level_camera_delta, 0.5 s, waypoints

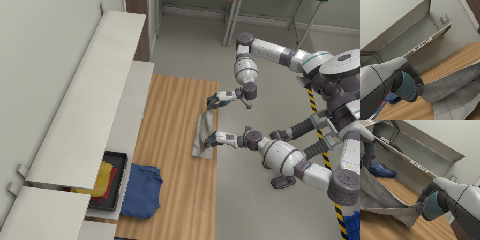R 278 1286 1031, -55 83 -5, -83 -56 -7, 0, tips 23 55 151, 31 73 155, 6 65 152. L 249 1287 767, -55 84 5, 83 55 -7, 0, tips 20 -53 151, 30 -68 155, 6 -68 153. Base. Camera 2194, 5 81 58, 100 -7 0

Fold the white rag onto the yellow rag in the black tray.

R528526498500501498500t501516493i499484494m500498499 L512514500500500499501t503483493i499516493m501503499 B500500500
